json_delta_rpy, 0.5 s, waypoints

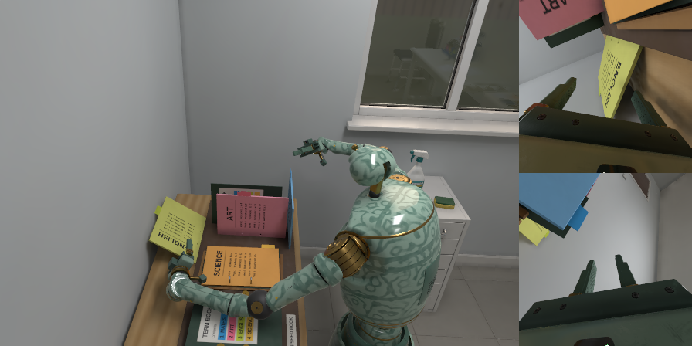R 574 -266 301, 9 97 21, -81 -5 59, 35. L 707 364 81, 67 -74 -11, 35 44 -83, 100. Base. Camera -207 1197 1193, 48 -71 -52, -82 -58 3

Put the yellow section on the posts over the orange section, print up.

{"right": {"position": {"x": 0.1, "y": 0.0, "z": -0.2}}, "left": {"position": {"x": 48.2, "y": -50.1, "z": -8.0}, "rotation": {"roll": 0.0, "pitch": 0.0, "yaw": -0.1}}}
